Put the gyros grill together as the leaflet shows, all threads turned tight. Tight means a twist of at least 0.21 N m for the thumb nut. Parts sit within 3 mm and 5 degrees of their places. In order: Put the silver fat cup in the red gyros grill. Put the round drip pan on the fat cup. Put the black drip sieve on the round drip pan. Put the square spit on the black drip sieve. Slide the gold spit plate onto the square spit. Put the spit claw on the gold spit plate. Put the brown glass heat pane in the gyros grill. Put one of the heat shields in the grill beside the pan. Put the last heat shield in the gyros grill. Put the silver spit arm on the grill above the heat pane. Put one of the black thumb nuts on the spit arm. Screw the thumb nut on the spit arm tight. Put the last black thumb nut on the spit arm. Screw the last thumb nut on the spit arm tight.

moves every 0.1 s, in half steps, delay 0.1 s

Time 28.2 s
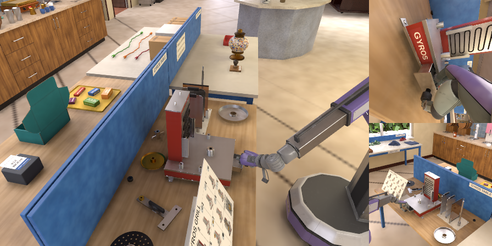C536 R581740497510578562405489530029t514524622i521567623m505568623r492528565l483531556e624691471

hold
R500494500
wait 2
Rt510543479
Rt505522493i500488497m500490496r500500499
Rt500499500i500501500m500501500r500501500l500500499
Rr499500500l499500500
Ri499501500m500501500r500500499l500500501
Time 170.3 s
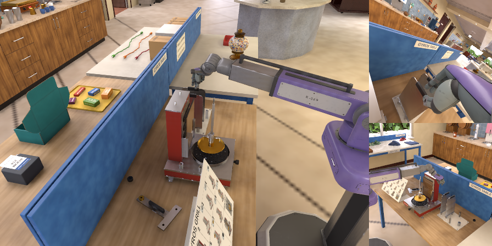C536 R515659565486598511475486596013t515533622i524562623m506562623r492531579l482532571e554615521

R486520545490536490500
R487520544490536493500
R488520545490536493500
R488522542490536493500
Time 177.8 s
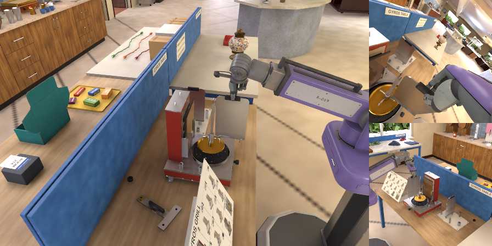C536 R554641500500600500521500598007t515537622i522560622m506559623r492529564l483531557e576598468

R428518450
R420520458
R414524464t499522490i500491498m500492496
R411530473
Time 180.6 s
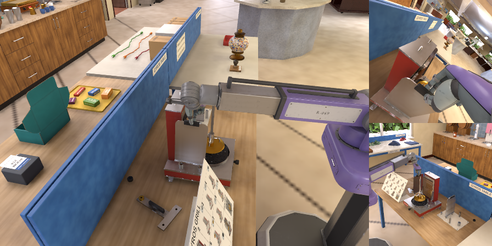C536 R510659481500600500521500598007t514538622i524560622m506559623r492529564l483531557e533611453

hold
hold
hold
R504494504
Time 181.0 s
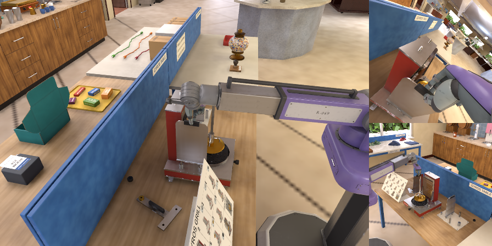C536 R510659481500600500521500598007t515538622i524560622m506559623r492529564l483531557e532611453

R506494506
R507494504
R507494504
R508494506
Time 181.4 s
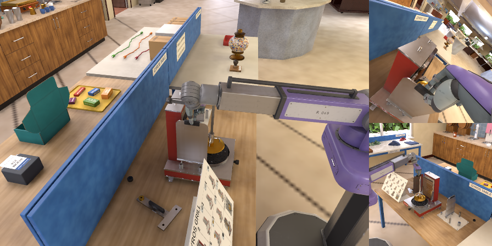C536 R510659482500600500521500598007t515538622i524560622m506559623r492529564l483531557e533611453

R508494509
R508494509
R507494507
R507494504
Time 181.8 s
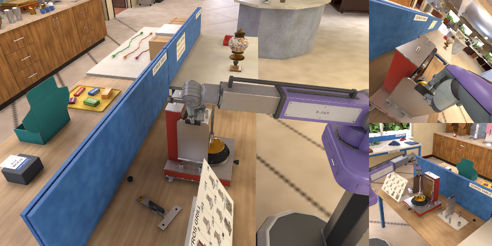C536 R511659483500600500521500598007t515538622i524560622m506559623r492529564l483531557e534611454

R506494503
R506494503
hold
hold
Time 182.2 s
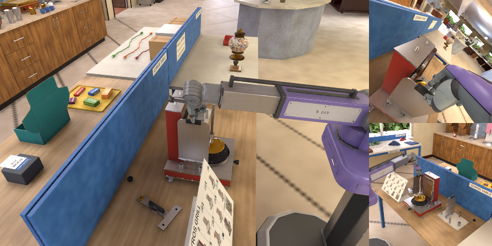C536 R512658483500600500521500598007t515538622i524560622m506559623r492529564l483531557e535610455

hold
hold
hold
hold
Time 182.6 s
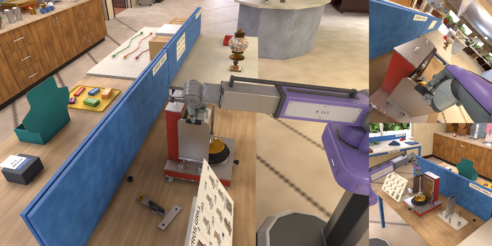C536 R512658483500600500521500598007t515538622i524560622m506559623r492529564l483531557e535610455

R501494501500498500500
hold
R500494500
R500496500
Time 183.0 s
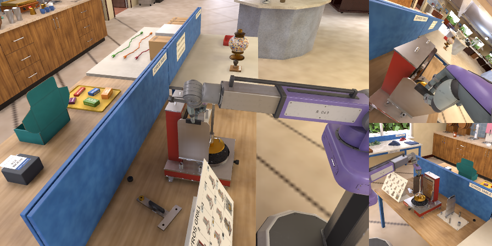C536 R512658483501600500521500598007t515538622i524560622m506559623r492529564l483531557e535610455

R497496500500498500500
R496496499500496500500t504521490
R496494499
R496494499
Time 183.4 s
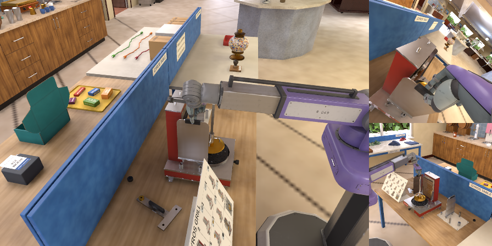C536 R511658483501600500519500598007t515538622i524560622m506559623r492529564l483531557e534610454

R497494500499498501500
R499494499
R500494500500498500500
hold
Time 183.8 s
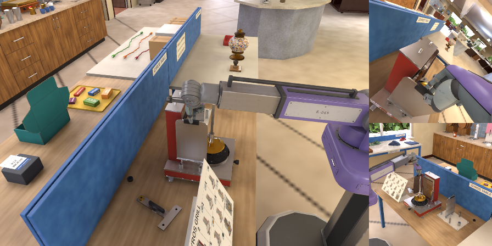C536 R509658483500600499518501598007t515538622i524560622m506559622r492529564l483531557e533610454

hold
hold
hold
hold
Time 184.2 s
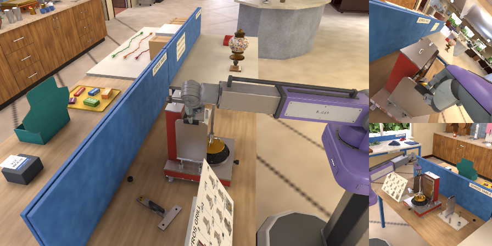C536 R509658482501600500517500598007t515538622i524560622m506559622r492529564l483531557e533610454

hold
hold
R503496500
R503496500500498500500
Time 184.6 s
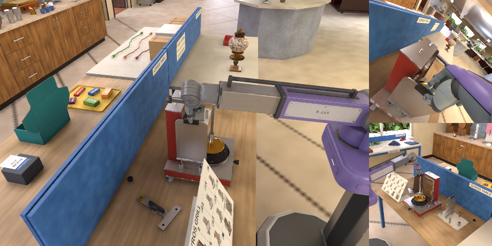C536 R509658482501600500517500598007t515538622i524560622m506559622r492529564l483531557e533610454

hold
R501494501
R500494500500498500500
hold
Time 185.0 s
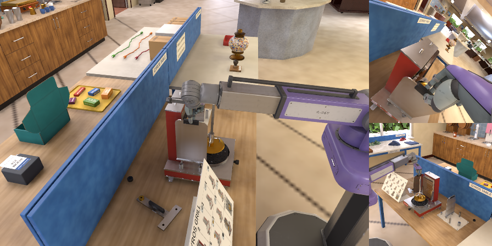C536 R509658482501600500517500599007t515538622i524560622m506559622r492529564l483531557e533610454

R501496499500498503500
R501496499500498503500
R503496500500498500500
R501494501
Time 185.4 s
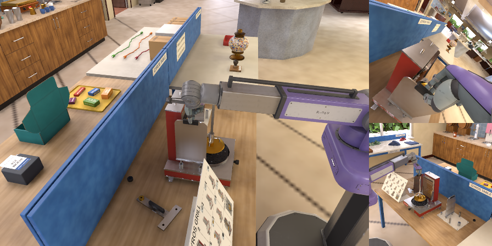C536 R509658482500600500515500599007t515538622i524560622m506559622r492529564l483531557e533610453

hold
hold
hold
hold
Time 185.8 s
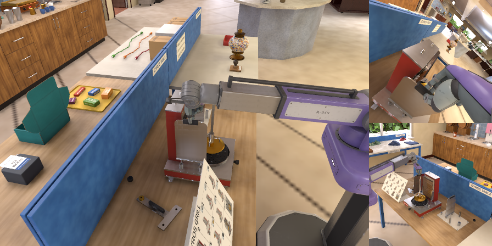C536 R508658482501600500515500599007t515538622i524560622m506559622r492529564l483531557e533610453

hold
hold
hold
R503498500
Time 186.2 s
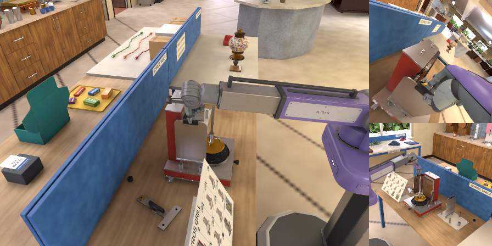C536 R508658482501600500515500599007t515538622i524560622m506559622r492529564l483531557e533610453

R503502500
R501504501
R503504503500498500500
R503506503
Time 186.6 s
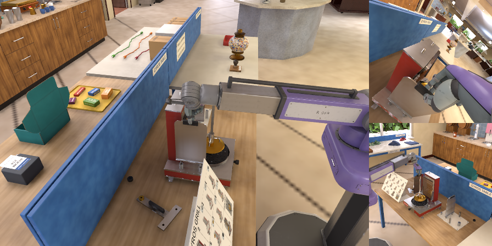C536 R508659482501600500515500599007t515538622i524560622m506559622r492529564l483531557e533611453

R504506501
R503506500
R503502500i498490497
hold
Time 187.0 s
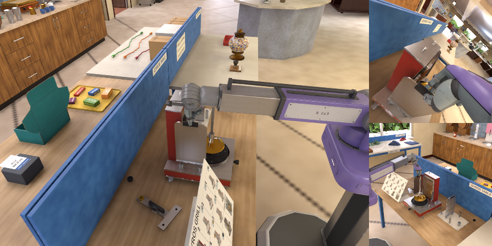C536 R508661482501600500514500599007t515538622i524560622m506559622r492529564l483531557e533613453

hold
hold
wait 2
R507504499500500503500
R509512497501500504500
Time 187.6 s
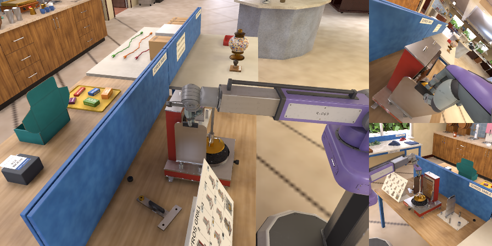C536 R508661482501600500514500599007t515538622i524560622m506559622r492529564l483531557e533613453

R509516497
R504512499
R504506501
R504500501
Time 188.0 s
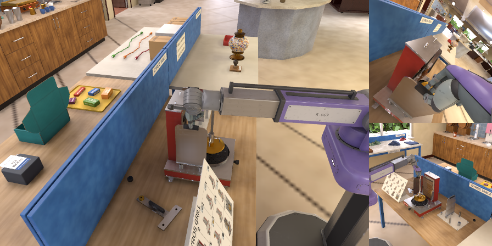C536 R509665481499600501514500599007t515538622i524560622m506559622r492529564l483531557e535616452

hold
hold
R503500500t502511496i499495499m499494497r500500499
R503502500t501500500i500501500m500499500r500500501
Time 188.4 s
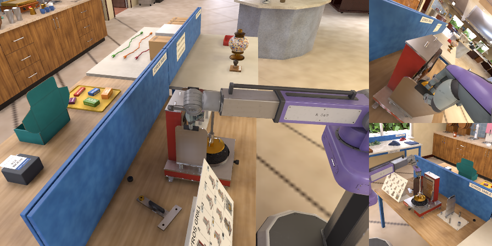C536 R509665481499600501514500599007t515538622i524560622m506559622r492529564l483531557e535617452

Rt500499500m500501500r499500500
Rr500500499
Rt500499500i500501500m500501500r500500499
Ri500501500m500501500
Rt500495500i500505500m500505500r500500501l500500501
Rt500493500i500507501m500506500r500500504l500500502
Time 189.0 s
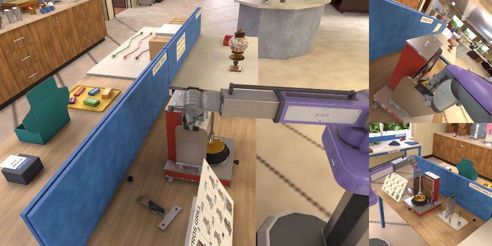C536 R509666481499600501514500599011t516535622i524562622m506561623r492529565l483531557e535617452

Rr499502509l500500509
Rl500500506
R503484503r500501504l499501509
R503456503500498500500i500499500r500501503
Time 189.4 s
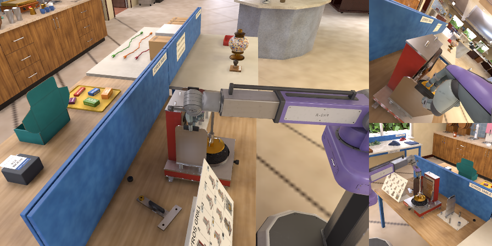C536 R509666481499600501514500599024t515529622i524569623m506567623r491530572l483531563e535617452

R506438511500492500500i500498500r500501503l500501506
R510440524500480500500i500497500
R514458537501468499500r500501502l500501502
R518474544501462499500r500500501l500501502
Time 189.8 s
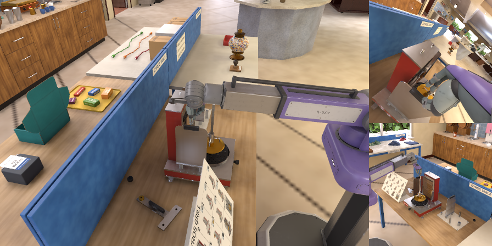C536 R510657483499600500508500600024t515528622i524568623m506567623r492531577l482532569e537609454

R518486547500460497500
R517492548500460497500
R515492550501460499500
R515494550501460499500
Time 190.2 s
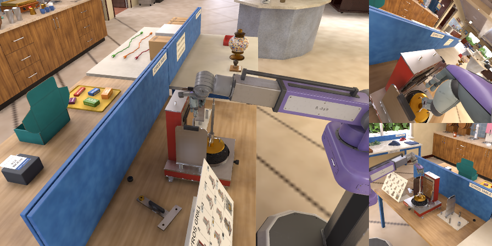C536 R513653492501600501481500598023t515528622i524566623m506567623r492531578l482532570e546606462

R514494548501460499500
R512496550501460499500
R512496550500462500500
R512496550500462500500
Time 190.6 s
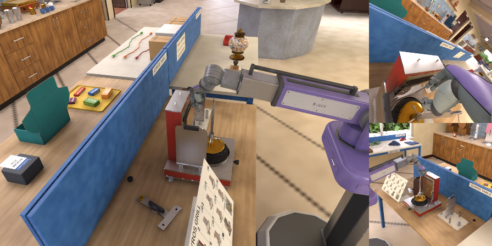C536 R515652501503600502455499589023t515528622i524566623m506567623r492531578l482532570e555606473

R512496550503460500500
R512496550503460500500
R514496551503460500500
R512496550501460499500
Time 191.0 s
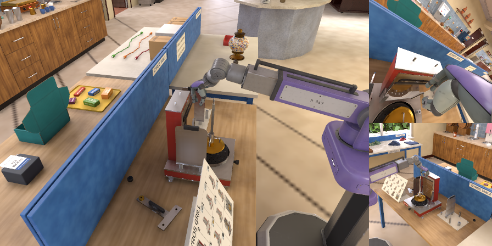C536 R517652511502600504432499573023t515528622i524566623m506567623r492531578l482532571e562606484

R512496550501460499500
R511496551503460500500
R512498550503462500500
R512498550503462500500
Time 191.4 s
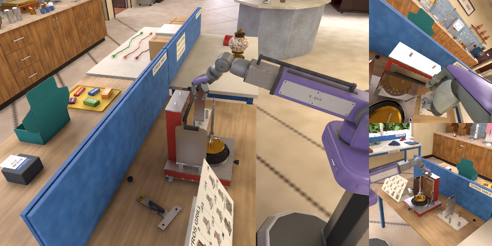C536 R520651521502600505415499552023t515528622i524566623m506567623r492531578l482532571e567605497

R514500548501460499500
R515500547503460500500
R520504545503460500500
R521506544503460500500
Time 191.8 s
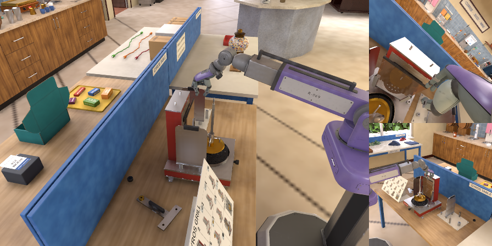C536 R522652531501600507404499527023t515528622i524566623m506567623r492531578l482532571e571605510

R522508543501460499500
R524510541503460500500
R525512540503460500500
R525512540503460500500
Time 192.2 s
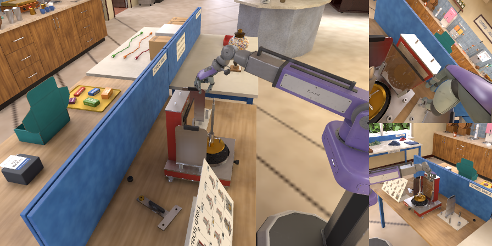C536 R526653539499600509400499500023t515528622i524566623m506567623r492531578l482532571e574607524

R522512540503460500500
R524512541503460500500
R525512540503460500500
R525512540501460501500
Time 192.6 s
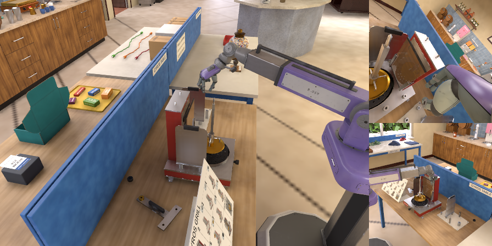C536 R530656547496599510404499472023t515528622i524566623m506567623r492531578l482532571e577609537

R524512538501462501500
R525512540503462500500
R525512540503460500500
R525512540501460499500
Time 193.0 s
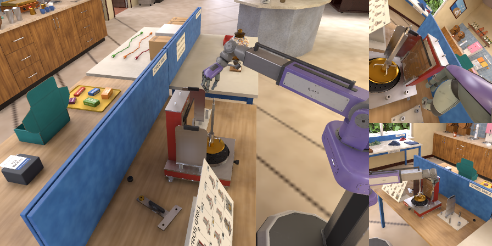C536 R535659555492599510415499447023t515528622i524566623m506567623r492531578l482532571e578611549

R525514540500460500500
R524514541501460501500
R524512541501460501500
R525510540503462500500
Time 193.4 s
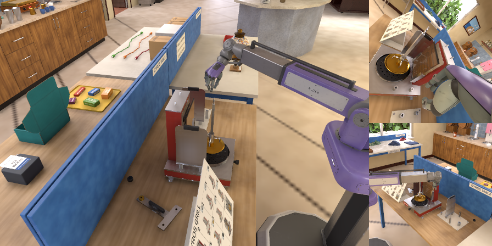C536 R540662563489599509433499426023t515528622i524566623m506567623r492531578l482532571e578614563

R525512540503462500500
R525512540501460501500
R524512538501460501500
R522512537501462501500
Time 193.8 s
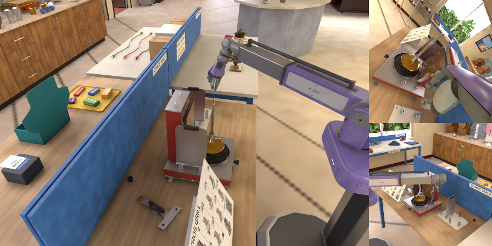C536 R545664571486599507456499410023t515528622i524566623m506567623r492531578l482532571e576616575

R520510531501468501500
R515506524500476500500
R510502513501486499500
R506500506501494499500
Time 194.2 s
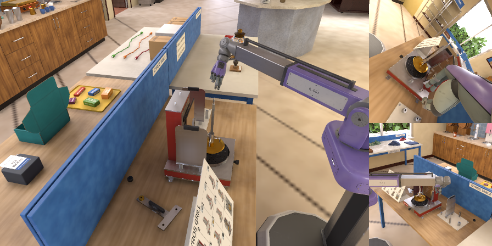C536 R548667578483599503477499403023t515528622i524566623m506567623r492531578l482532571e574618583

hold
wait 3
R499498499
R499498496
R499498496
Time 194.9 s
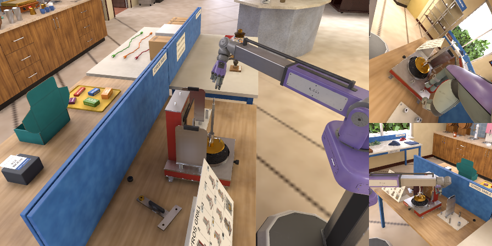C536 R549667578484599503480500402023t515528622i524566623m506567623r492531578l482532571e574618584

hold
hold
hold
B503499500
B512496500
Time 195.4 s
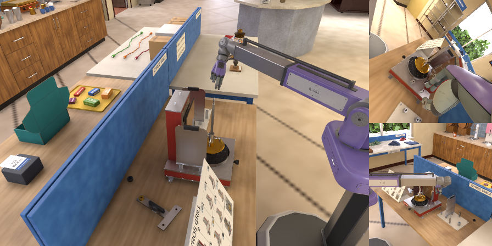C536 R548667578484599503480500402023t515528622i524566623m506567623r492531578l482532571e574618584

B525492499
B538487499
B548484499
B554482499
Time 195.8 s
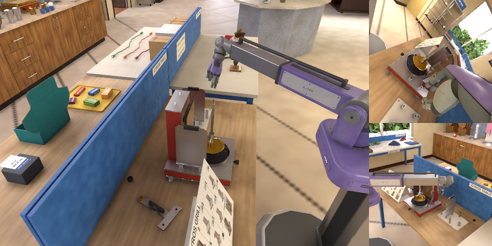C536 R541666583483599504479500402023t515528622i524566623m506567623r492531578l482532571e566618589

B555482498
B551483498
B544486499
B533489499
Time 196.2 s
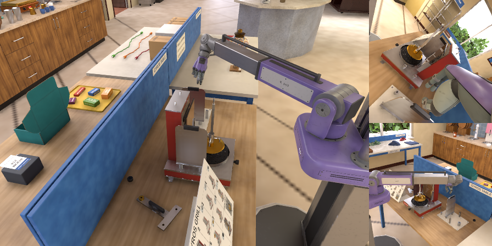C536 R521667595484599504479500402023t515528622i524566623m506567623r492531578l482532571e547618601

B518494499
hold
hold
hold
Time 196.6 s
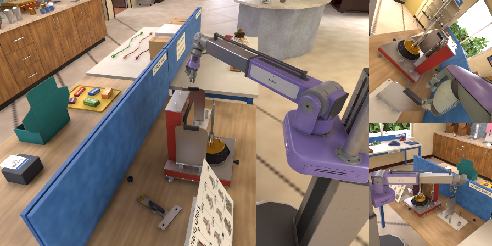C536 R513667601484599503479500402023t515528622i524566623m506567623r492531578l482532571e539617606

hold
hold
hold
hold
